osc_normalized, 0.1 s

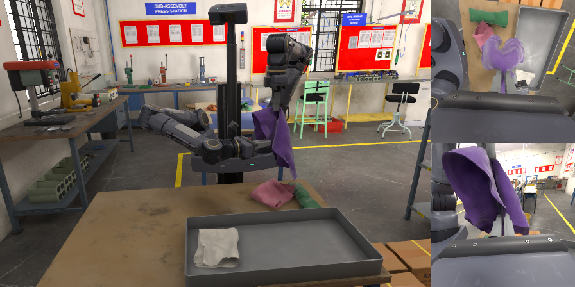R 466 58 332, -31 95 -1, 95 31 0, 4. L 433 96 458, 0 0 -100, 100 0 0, 8. Base. Camera 1437 -218 665, -95 8 -32, 9 100 -3

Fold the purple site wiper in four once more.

[-0.003, 0.002, -0.002, 0.000, 0.000, 0.000, 1.00, 0.000, 0.000, 0.000, 0.000, 0.000, 0.000, 0.91, 0.000, 0.000, 0.000]
